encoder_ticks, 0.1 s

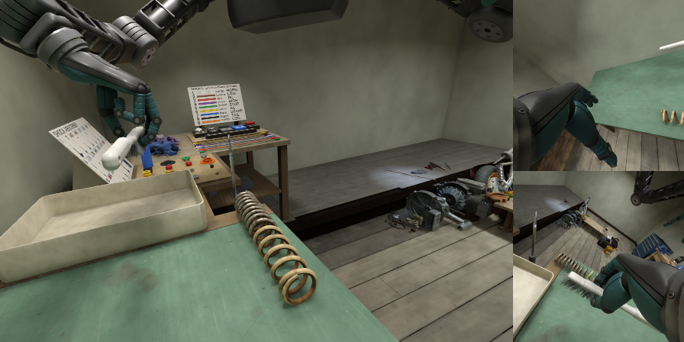R joints 49 15 -50 66 81 -99 -95, 515 -67 1103, 0 0 -100, -69 72 0, 12, tips 15 33 124, 24 59 125, 6 60 125, -10 43 56. L joints -22 48 33 138 52 -85 17, 391 403 1260, 0 0 -100, -100 0 0, 96, tips 15 12 123, 21 -106 124, 4 -106 125, -13 -107 122. Torso joints 616. Base. Camera 773 321 1182, -81 -48 -35, -48 87 -7
2611,2224,1480,2795,2969,923,962,12,15,33,124,24,59,125,6,60,125,-10,43,56,1799,2589,2428,3618,2644,1076,2246,96,15,12,123,21,-106,124,4,-106,125,-13,-107,122,616,0,0,2048

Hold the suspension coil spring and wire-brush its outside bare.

2611,2225,1481,2796,2969,923,962,0,16,52,117,22,49,121,5,49,120,-10,42,56,1800,2589,2427,3618,2644,1076,2247,96,15,12,123,21,-106,124,4,-106,125,-13,-107,122,616,0,0,2039
